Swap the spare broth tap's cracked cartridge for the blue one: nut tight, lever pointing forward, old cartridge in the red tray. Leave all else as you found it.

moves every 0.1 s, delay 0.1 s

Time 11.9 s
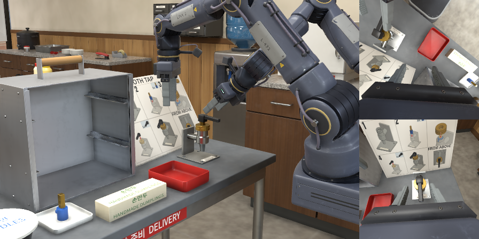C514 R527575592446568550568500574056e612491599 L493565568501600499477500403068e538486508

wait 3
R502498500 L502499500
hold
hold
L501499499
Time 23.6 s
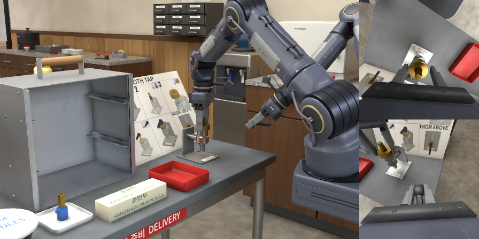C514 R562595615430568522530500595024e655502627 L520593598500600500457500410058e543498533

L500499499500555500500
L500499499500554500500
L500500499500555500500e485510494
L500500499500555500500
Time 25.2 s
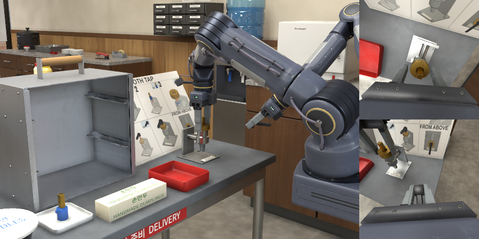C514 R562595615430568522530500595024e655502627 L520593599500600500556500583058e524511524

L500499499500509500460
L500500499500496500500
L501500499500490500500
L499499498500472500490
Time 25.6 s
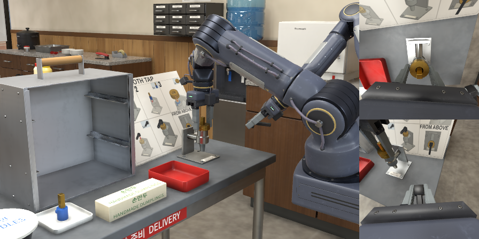C514 R562595615430568522530500595024e655502627 L520593599500600500575500566049e523512524

L499499498500455500490
L499499498500447500490
L499499498500445500500
L499499498500445500500e507494504
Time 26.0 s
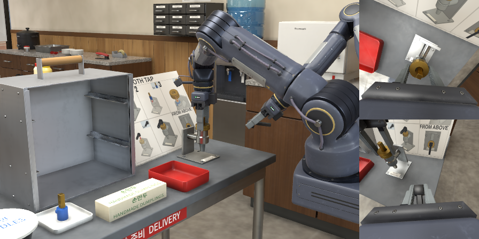C514 R562595615430568522530500595024e655502627 L520593599501600500527500596049e526509525

L499499498499444500500
L499499497499444500500
L499499497499445501500
L499499497499445501500
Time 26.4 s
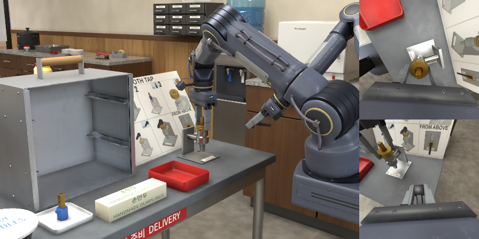C514 R562595615430568522530500595024e655502627 L520593599501600501448500586049e529506526

L499499497499444500500
L499499497499444500500
L500499497499445500500
L500499497499445500500
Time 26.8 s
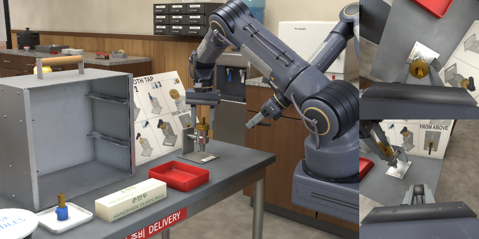C514 R562595615430568522530500595024e655502627 L520593599500600501402500520049e535502528

L500499496499445500500e508496505
L500499496499444500500e508496505
L500499497500445500500e511495507
L500499497500445500500
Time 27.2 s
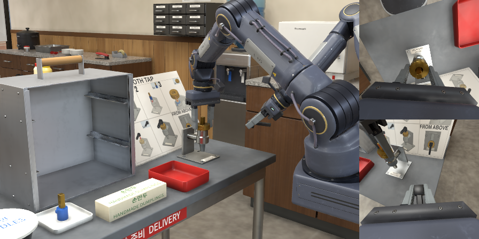C514 R562595615430568522530500595024e655502627 L520593599500600501418500442049e539500530

L500499497500444499500
L501499497500444499500
L501499497500444500500
L501499497499444500500
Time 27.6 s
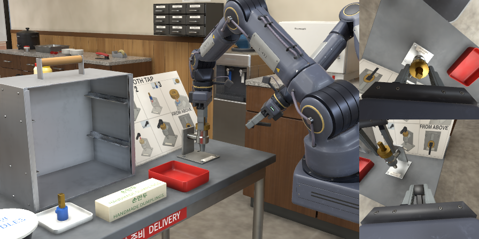C514 R562595615430568522530500595024e655502627 L520593599500600501485500401049e545497533

L501499497500444500500
L501499498500444500500
L501499498500444500500
L500499498500444500500
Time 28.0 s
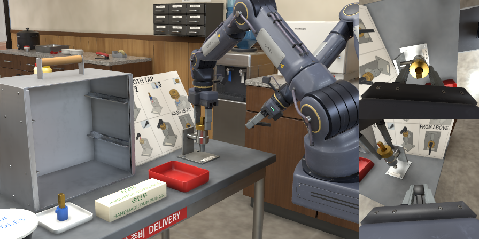C514 R562595615430568522530500595024e655502627 L520593599500600500562500422049e551496537

L500499498500449500510
L500499498500470500509
hold
L500499498499500500500
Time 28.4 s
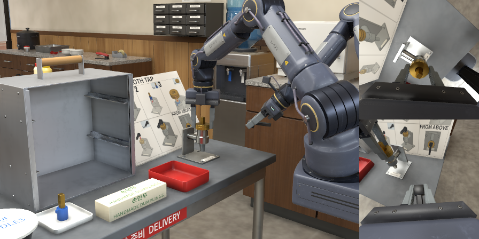C514 R562595615430568522530500595024e655502627 L520592599500600500598500478049e556496540

hold
hold
hold
hold
L500500499501523500500
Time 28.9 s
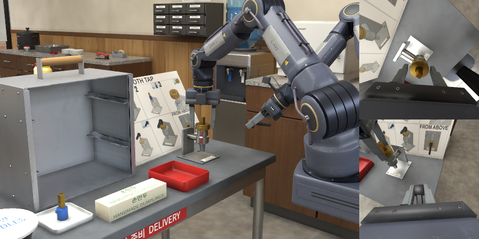C514 R562595615430568522530500595024e655502627 L520592599500600499598500478058e557496540

L500500499501546500500
L500499499500554500500
L500499499500555500500
L501499499500554500500
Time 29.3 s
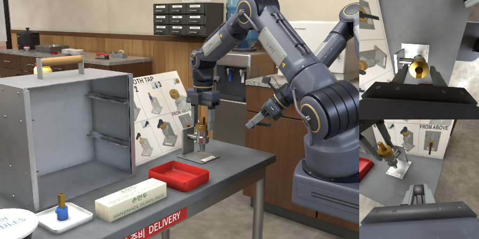C514 R562595615430568522530500595024e655502627 L520593599499600500565500424058e552496538

L501499499500555500500
L500499499500555500500
L500499499500554500500e482506491
L500499499500555500500
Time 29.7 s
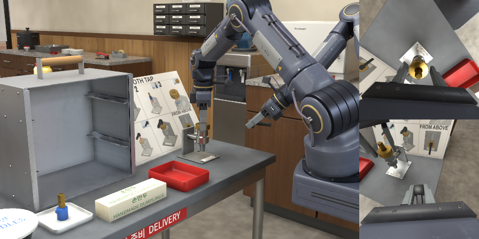C514 R562595615430568522530500595024e655502627 L520593599499600500489500401058e547497534

L500499499500556500500
L500499499500555500500
L501499499500555499500
L501500499500554500500
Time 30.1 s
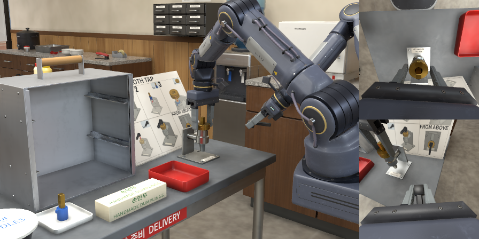C514 R562595615430568522530500595024e655502627 L520592599500600500419500442058e540499531

L500500499500555500500
L500499498500555500500
L500499499500555500500
L501500499500556500500
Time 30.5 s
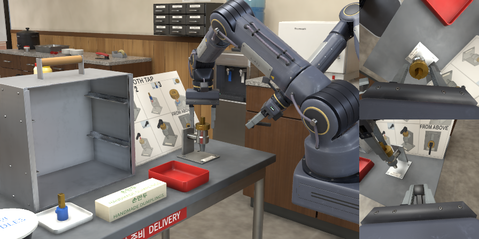C514 R562595615430568522530500595024e655502627 L520592599500600500402500520058e535502528

L501500499500555500500
L500499499500555500500
L500499498500555500500
L501499499501554500500
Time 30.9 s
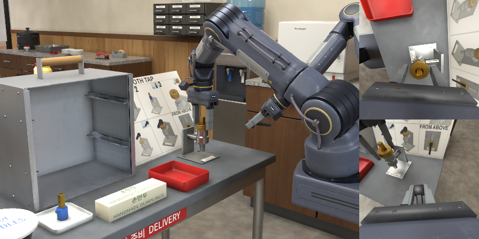C514 R562595615430568522530500595024e655502627 L520592599500600500449500586058e530505526

L501500499501556500500
L500500499500554500500e489513497
L500500499500555500500
L500499499500554500500
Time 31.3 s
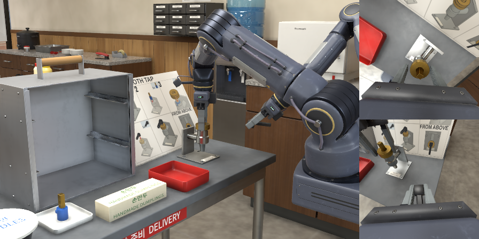C514 R562595615430568522530500595024e655502627 L520593599500600500529500596058e526509524

L501499499500551500460
L500499499500530500460
L500499499500509500460
L500499499500496500460
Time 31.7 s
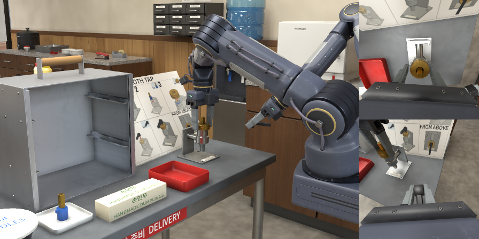C514 R562595615430568522530500595024e655502627 L520593599500600500576500565050e523512523

L499499498500489500490
L499499498500473500490
L499499498500455500490
L499499498500446500500
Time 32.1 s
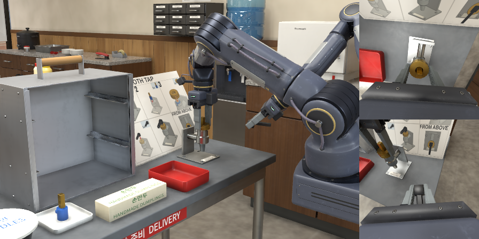C514 R562595615430568522530500595024e655502627 L520592599501600500554500584049e524511524

L499499498500445500500e506493503
L499499498500444500500
L499499497500444500500
L499499497499443500500
